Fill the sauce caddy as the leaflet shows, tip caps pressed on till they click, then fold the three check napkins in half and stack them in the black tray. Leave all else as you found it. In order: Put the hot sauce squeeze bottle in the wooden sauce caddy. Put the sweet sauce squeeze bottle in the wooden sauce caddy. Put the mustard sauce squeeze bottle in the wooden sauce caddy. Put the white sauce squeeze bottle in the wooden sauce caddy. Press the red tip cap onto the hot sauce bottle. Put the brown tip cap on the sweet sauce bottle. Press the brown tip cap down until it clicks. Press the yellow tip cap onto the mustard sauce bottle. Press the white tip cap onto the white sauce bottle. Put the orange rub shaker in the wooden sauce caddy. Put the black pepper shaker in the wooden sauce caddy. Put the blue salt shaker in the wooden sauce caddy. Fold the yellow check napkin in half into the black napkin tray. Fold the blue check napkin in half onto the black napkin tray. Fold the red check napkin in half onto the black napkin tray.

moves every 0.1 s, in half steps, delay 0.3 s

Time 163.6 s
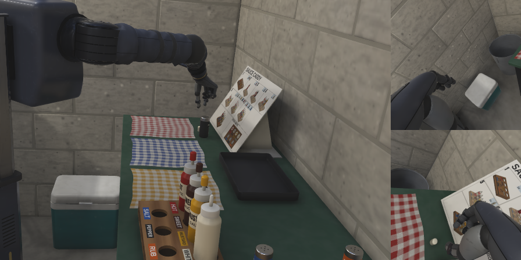C520 R523624686500600500559500581017t515524625i515570625m506543574r490540566l479539560e505552588 L372576690500600500475500403096t515512623i521394624m504394625r487393622l472396602e288544646

R501532498
R501520498
R500510500
R500504500
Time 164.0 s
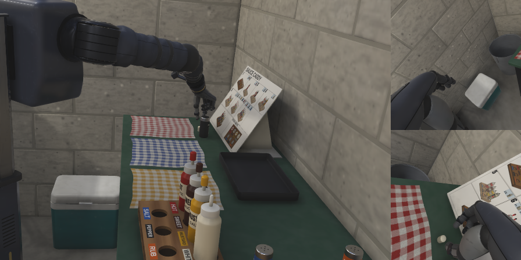C520 R523636686500600500559500581017t515524625i515570625m506543574r490540566l479539560e502560590 L372576690500600500475500403096t515512623i521394624m504394625r487393622l472396602e288544646

hold
hold
hold
hold
R501498498
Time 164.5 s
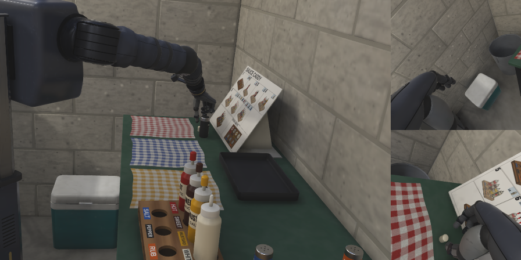C520 R523638686500600500559500581017t515524625i515570625m506543574r490540566l479539560e501562590 L372576690500600500475500403096t515512623i521394624m504394625r487393622l472396602e288544646

hold
R500498500
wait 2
R500506500t500501500i500498500
R500514500
R500522497
R501526498
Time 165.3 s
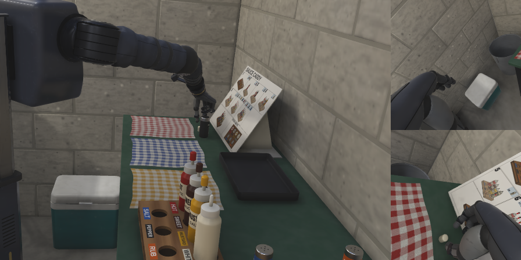C520 R523637686500600500559500581017t515524625i515570625m506543574r490540566l479539560e501562590 L372576690500600500475500403096t515512623i521394624m504394625r487393622l472396602e288544646

R501528498
R498526499
R498522499
R500518500
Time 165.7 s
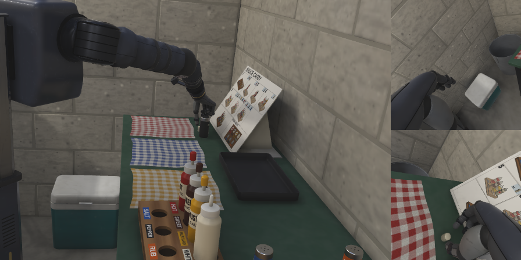C520 R523642685500600500559500581016t515525625i515568625m506543574r490540566l479539560e499564591 L372576690500600500475500403096t515512623i521394624m504394625r487393622l472396602e288544646

R500512500
R500508500
hold
hold
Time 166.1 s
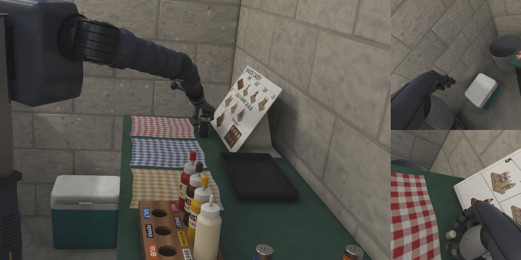C520 R523647685500600500559500581016t515525625i515568625m506543574r490540566l479539560e497567592 L372576690500600500475500403096t515512623i521394624m504394625r487393622l472396602e288544646

hold
Rt500506500i500495500
hold
Rt500506500i500495500
Rt500505500i500495500
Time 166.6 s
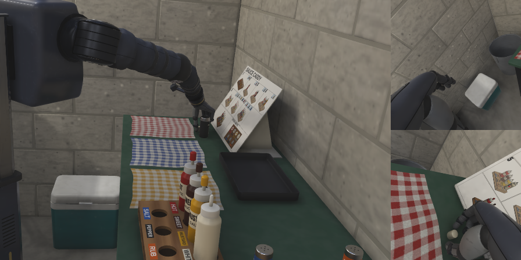C520 R523648685500600500559500581015t515525625i515568625m506543574r490540566l479539560e496568592 L372576690500600500475500403096t515512623i521394624m504394625r487393622l472396602e288544646

Rt500505500i500495500
Rt500505500i500495500
R500500500t501504499i501496499
Rt501510496i502490496m500500498r500500498l500500498
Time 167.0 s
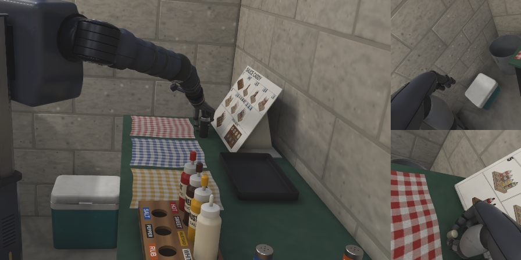C520 R523648685500600500559500581005t515533625i515562626m506543574r490540566l479539560e496568592 L372576690500600500475500403096t515512623i521394624m504394625r487393622l472396602e288544646

Rt502516494i503484494m500500497r500500497
Rt502517494i503484494m500500497r500500497l501500497
Rt502517494m500500497r500500497
Ri502484494m500500497r500500497l501501497
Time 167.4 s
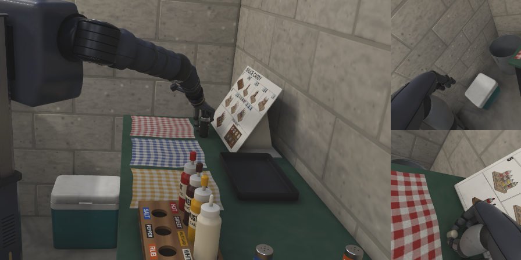C520 R523648685500600500559500581003t515534624i516560625m506544573r490540565l479539559e496568592 L372576690500600500475500403096t515512623i521394624m504394625r487393622l472396602e288544646

Rm500500497r500500497
Rm500500497r500500497l500500498
Rm500500497r500501497l500500498
hold
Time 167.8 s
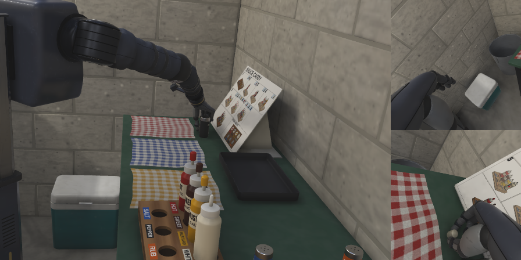C520 R523648685500600500559500581002t515535624i516560625m506544569r490540561l479540555e496568592 L372576690500600500475500403096t515512623i521394624m504394625r487393622l472396602e288544646

Rm500500497r500501498l500501498
R500496500
R500488500
R500478500m500501498r499501499l500501499
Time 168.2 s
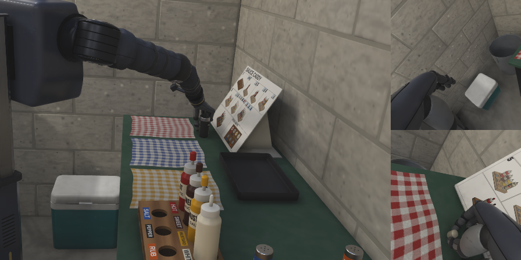C520 R523648685500600500559500581002t515535624i516560625m507544566r490541558l479540553e496568592 L372576690500600500475500403096t515512623i521394624m504394625r487393622l472396602e288544646

R498466499
R498452499
R500442497
R497430498
